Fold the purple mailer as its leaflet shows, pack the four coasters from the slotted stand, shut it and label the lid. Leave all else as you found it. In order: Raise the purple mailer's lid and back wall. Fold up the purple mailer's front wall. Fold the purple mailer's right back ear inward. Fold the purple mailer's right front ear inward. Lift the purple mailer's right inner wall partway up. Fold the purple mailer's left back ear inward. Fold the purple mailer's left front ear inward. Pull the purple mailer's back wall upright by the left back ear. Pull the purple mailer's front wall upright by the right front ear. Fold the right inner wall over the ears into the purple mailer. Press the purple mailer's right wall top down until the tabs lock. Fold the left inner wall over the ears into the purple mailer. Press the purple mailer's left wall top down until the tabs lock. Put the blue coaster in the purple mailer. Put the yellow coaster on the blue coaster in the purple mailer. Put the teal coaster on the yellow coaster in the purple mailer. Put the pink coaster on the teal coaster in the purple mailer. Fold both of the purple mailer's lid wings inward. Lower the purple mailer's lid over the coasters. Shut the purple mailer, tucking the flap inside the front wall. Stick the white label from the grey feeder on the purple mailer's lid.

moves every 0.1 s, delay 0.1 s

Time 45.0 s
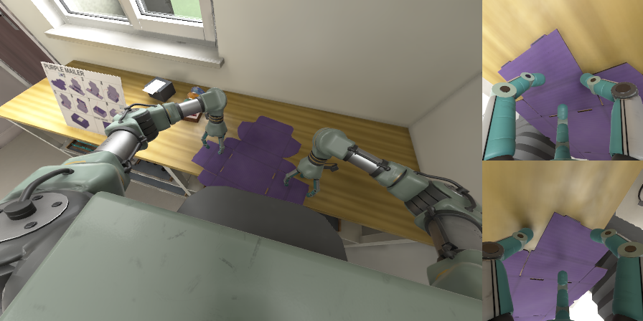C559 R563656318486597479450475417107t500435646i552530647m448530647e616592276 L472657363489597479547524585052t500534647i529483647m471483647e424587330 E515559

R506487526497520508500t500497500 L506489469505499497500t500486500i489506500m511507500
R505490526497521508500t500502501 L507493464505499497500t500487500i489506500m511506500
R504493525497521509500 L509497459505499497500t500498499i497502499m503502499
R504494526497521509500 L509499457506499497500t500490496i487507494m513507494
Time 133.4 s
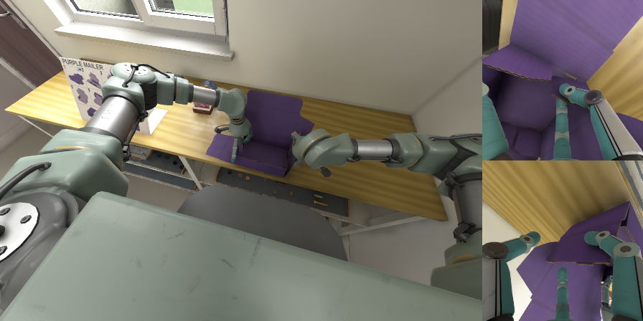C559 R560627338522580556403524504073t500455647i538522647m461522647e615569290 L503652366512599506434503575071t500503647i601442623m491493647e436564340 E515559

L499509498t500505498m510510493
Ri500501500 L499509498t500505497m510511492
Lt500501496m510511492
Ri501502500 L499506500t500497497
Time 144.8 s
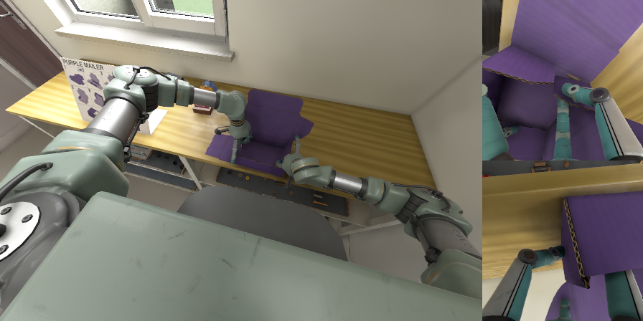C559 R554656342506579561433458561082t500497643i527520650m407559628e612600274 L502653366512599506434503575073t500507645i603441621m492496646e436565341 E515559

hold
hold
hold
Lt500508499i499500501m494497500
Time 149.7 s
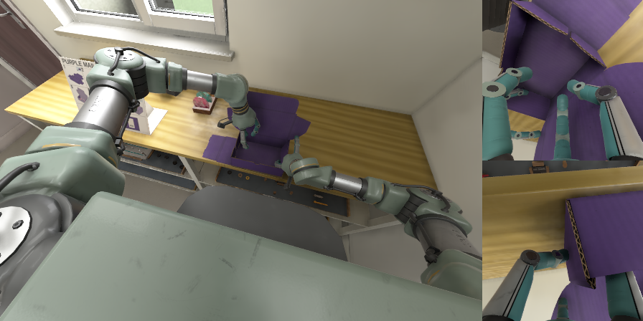C559 R553655341505579561432458560083t500504638i527523651m406555629e612600273 L513637362527596501426521564042t500516647i547473647m486492647e433558341 E515559

L533502490492487484500i490506500
L532503490492487484500i490506500
L530507490492487484500i489506500
L528513490492488485500i489506500
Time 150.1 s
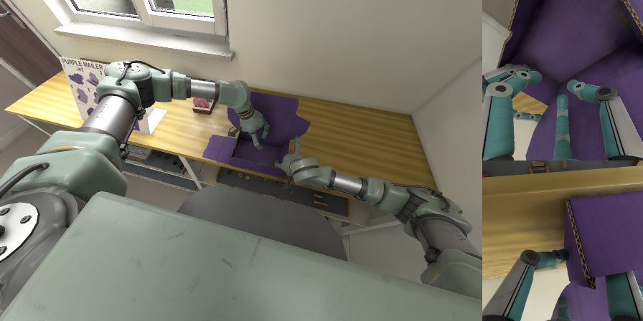C559 R553655341505579561432458560083t500504638i527523651m406555629e612600273 L525638359545589497423540549032t500516647i535480647m486492647e434566340 E515559

L525522491494491489500i488506500
L521532492497495493500i488507500e515530494
L516543494i488507499e519532493
L512549495500499498500t500497499i497502498m504502498e520534491
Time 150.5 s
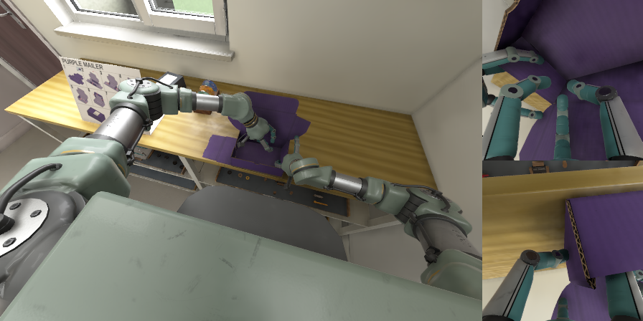C559 R553655341505579561432458560083t500504638i527522651m406555629e612600273 L534647356556583496424553539022t500516647i521488647m486492647e438576338 E515559

L511539495t500500499i495503500m500500499
L512522495t500501500i497502500m499500500
L514507495
L515503494
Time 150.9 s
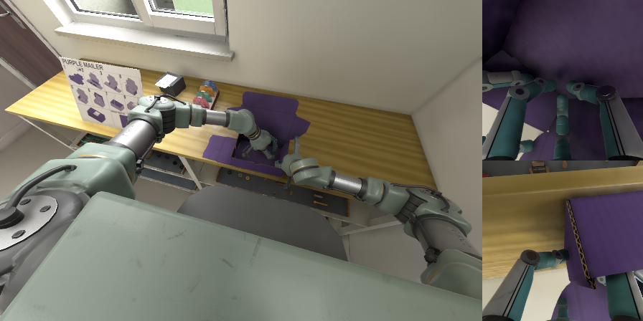C559 R553656341505579561432458560082t500504638i527522651m406554630e612600273 L538659355557582497425554538016t500515645i515491647m486492646e443583336 E515559

L514502494
L513501495t500503502
L512500495t500505502
L512500495t500506503
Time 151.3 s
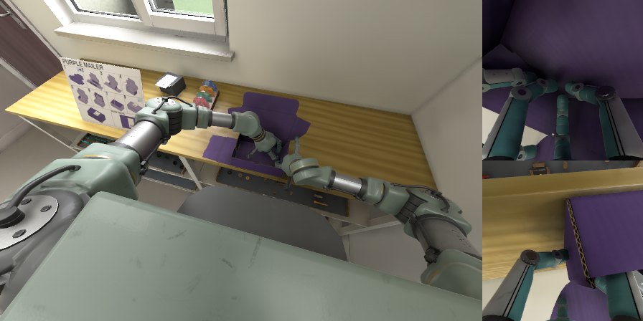C559 R553656341505579561432458560082t500504639i528522651m406554630e612600274 L543660354557582497425554538014t500513645i514492647m486492646e448584336 E515559

L512500494
L512499494t500507503
L513499494
L514499494t500507504i501497501m499496502
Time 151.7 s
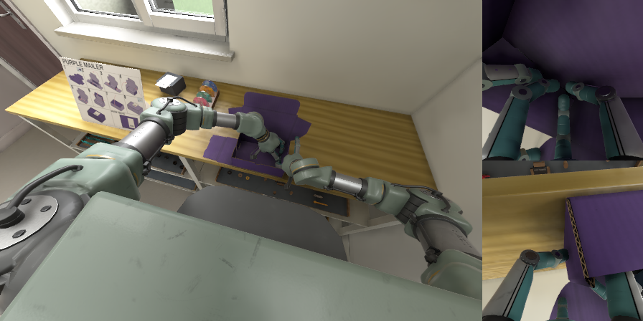C559 R554656341505579561432458560080t500503639i527519651m406554630e613600273 L546660353557582497425554538013t500514645i514495646m486496645e451584336 E515559

Li500495501m499494502
Ri494496498m497503497 Lt500507503i501494501m498493502
L506500495i501493502m497492503
Ri496497498m497504496 Lt500508503i501492502m497491503
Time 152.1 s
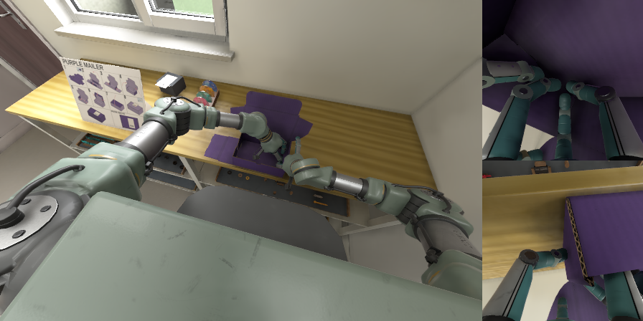C559 R554656341506579561432458560079t500502639i526518650m405555629e613600273 L548660353556582497424553538012t500515646i514497645m487497645e452584336 E515559

Rm496504495 Li501491502m496489503
Rt500511492i497498499 Li501490502m496489503
Lt500508503m496488503
Rt500505497i495494497m499499499 Li501489503m496487504
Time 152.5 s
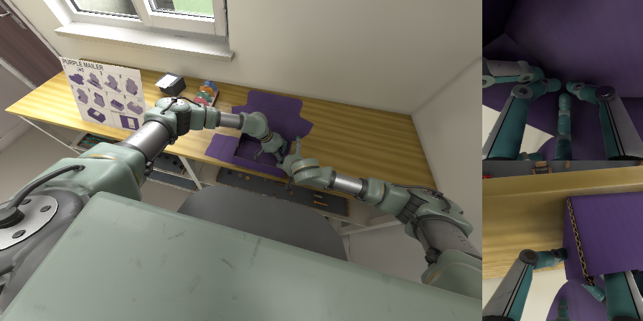C559 R555656341506579561432459561080t500502639i525517650m403557627e613600273 L548660353557582497424553538013t500515646i514496645m487496645e452584336 E515559

Rt500509495i493493500m498498499 Lt500509503i501488503m495486504
Li501487503m495486504
Ri494496500m496500497 Lt500510503i501487502m495486503
Rt500511493i494496499m497502497 Li501487502m495486503
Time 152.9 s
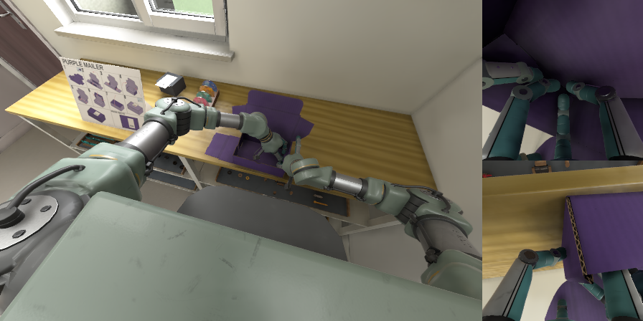C559 R554656341506579561432459560077t500500641i524515651m403554628e613600273 L549660353557582497424553538013t500515646i514494646m487494646e453584336 E515559

Rm497504497 Lt500511504i502487502m495486503
Ri493495498m498505496 Li502486502m495485503
hold
Lt500512505m494486504
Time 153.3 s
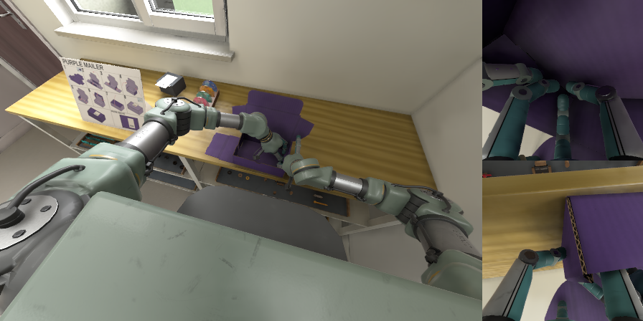C559 R554656341506579561432458560079t500500641i523515651m401558625e613600273 L548660353557582497424553538014t500515646i513493646m486493646e453584336 E515559

Li503487503m494486504
Li503486503
Lt500513504
Li504487503
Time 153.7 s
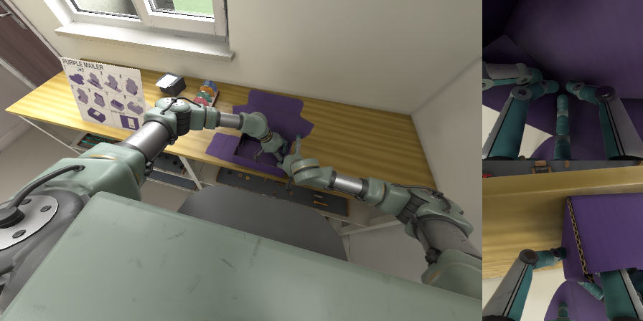C559 R554656341506579561432458560079t500500641i523514651m400559624e613600273 L548660353557582497424553538015t500515646i513492646m486492647e453584336 E515559

Lt500514504
Rt500507495i497497497m502497503
Rt500511492i488492495m502496503 Lt500514504
Ri487492496m502495503
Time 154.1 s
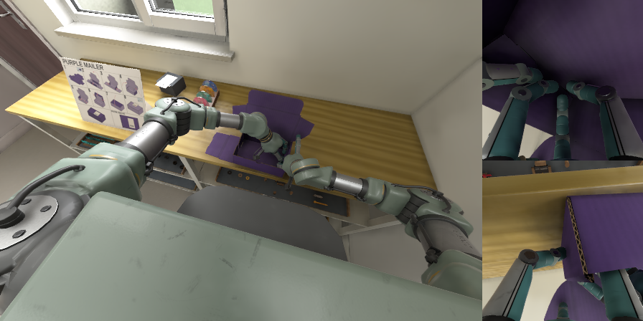C559 R554656341506579561432458560078t500500641i523514651m401558625e613600273 L549660353557582497425553538016t500516646i513492646m486491647e453584336 E515559

Rt500512492i489493497m502496503 Lt500513504i505487503m495487503
Rm501499501 Li505488503
Ri491493497m499502499 Lm495488502
Rm498505497 Lt500512504m495489502
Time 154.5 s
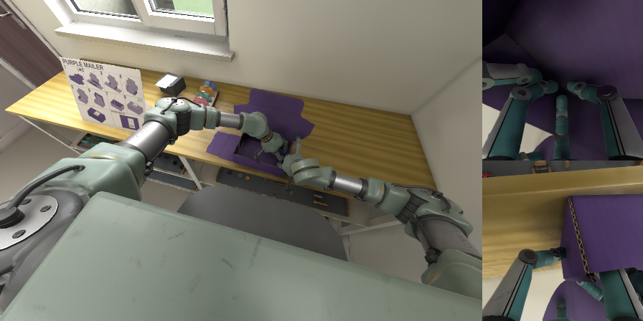C559 R554656341506579561432458560074t500500641i521514651m404553629e613600273 L549659353557582497425553538017t500517646i513491647m485490647e453584336 E515559

Li506489503
Lm496490503
hold
Lt500511504m496491503
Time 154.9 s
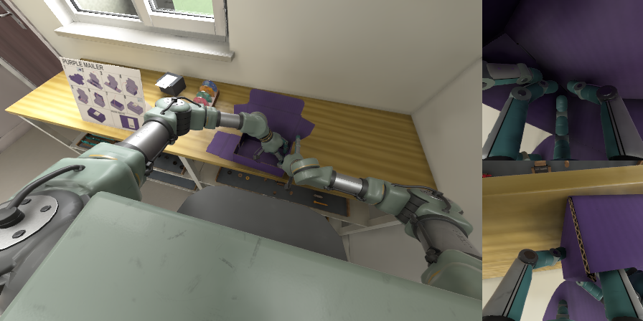C559 R554656341506579561432458560076t500500641i521513651m403557627e613600273 L549659353557582497425553538018t500517646i513491647m485490647e453584336 E515559

Li506489503m496491502
Lm496492502
Li507490503
Lt500510504m497493502
L504500494
L506500494
L507501493m497494502
L507501493t500509503i507491503
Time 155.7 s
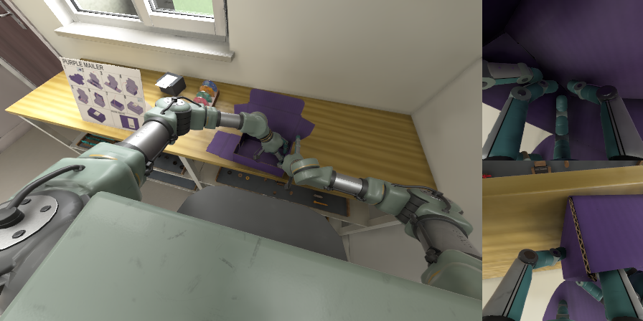C559 R554656341506579561432458560076t500500641i521513651m402557627e613600273 L549659353557582497424553538018t500517647i514491647m485490647e453584336 E515559

L507501493m497495502
Lt500508503
Lm497495501
Lt500507503i507490503
